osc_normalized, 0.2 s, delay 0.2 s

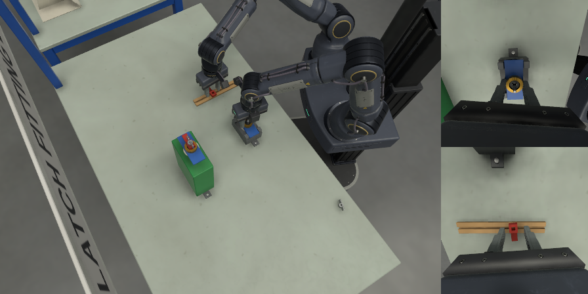R 551 -29 41, 0 0 -100, 87 49 0, 40. L 441 137 69, -1 -1 -100, -96 -28 1, 34. Base. Camera 611 711 1158, -5 -41 -91, -99 11 1

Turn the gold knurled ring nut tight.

[0.000, 0.000, 0.000, 0.000, 0.000, 0.000, 0.27, -0.002, -0.002, 0.000, -0.002, 0.008, -0.710, 0.53, 0.000, 0.000, 0.000]
